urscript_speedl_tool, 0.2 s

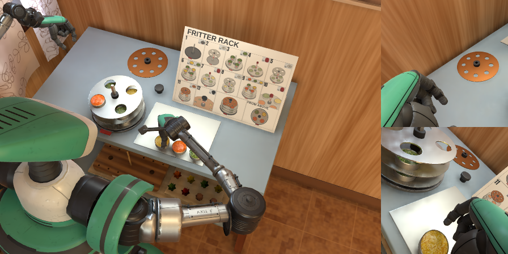R -115 1156 751, -17 98 -3, -16 0 99, 42, tips 15 8 125, 15 85 126, 6 44 74, -10 40 66, -21 39 60. L -470 1009 1080, 28 94 -20, -58 0 -81, 21, tips 14 -21 124, 15 -72 125, 6 -43 74, -10 -40 66, -22 -39 60. Base. Camera 1213, -1 83 56, 100 1 0

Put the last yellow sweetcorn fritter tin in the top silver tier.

speedl(in_tool([-0.008, 0.007, 0.074, 0.00, 0.00, 0.00]), a=5) # right
rq_move(148) # right
set_thumb([0.000, 0.000, 0.000]) # right
set_index([0.000, -0.006, 0.000]) # right
set_middle([0.000, 0.000, 0.000]) # right
set_ring([0.000, 0.000, 0.000]) # right
set_little([0.000, 0.000, 0.000]) # right
speedl(in_tool([0.000, 0.000, 0.000, 0.00, 0.00, 0.00]), a=5) # left
rq_move(197) # left
set_thumb([0.000, 0.000, 0.000]) # left
set_index([0.000, 0.000, 0.000]) # left
set_middle([0.000, 0.000, 0.000]) # left
set_ring([0.000, 0.000, 0.000]) # left
set_little([0.000, 0.000, 0.000]) # left
set_base([0.000, 0.000, 0.00])
